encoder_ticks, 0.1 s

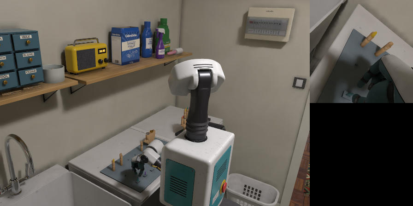R joints -1 11 118 4 -80 11, 424 -282 915, 0 0 -100, 99 -12 0, 5, tips 15 33 124, 15 61 125, 7 43 74, -10 40 66, -21 39 59. Torso joints 430. Base. Camera -276 630 1761, 52 -78 -35, -83 -56 3
2031,2169,3392,2097,1143,2174,5,15,33,124,15,61,125,7,43,74,-10,40,66,-21,39,59,430,0,0,2048

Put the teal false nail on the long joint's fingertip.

2019,2167,3368,2096,1180,2169,5,15,32,124,15,62,125,7,43,73,-10,40,66,-21,39,59,430,0,0,2048
